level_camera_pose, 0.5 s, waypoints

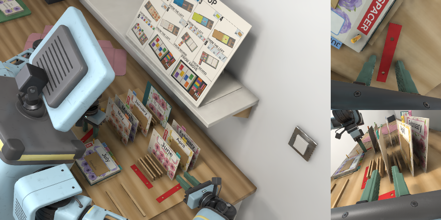R 198 1308 937, -58 16 80, 81 15 56, 24. L -149 1360 1164, 0 100 1, -85 0 53, 38. Base. Camera 1380, 7 72 69, 99 -10 0
R550827484442516580581515556024 L463840541500600501415500553038 B500500500

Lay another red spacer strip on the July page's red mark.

L463840541501600501415500553000
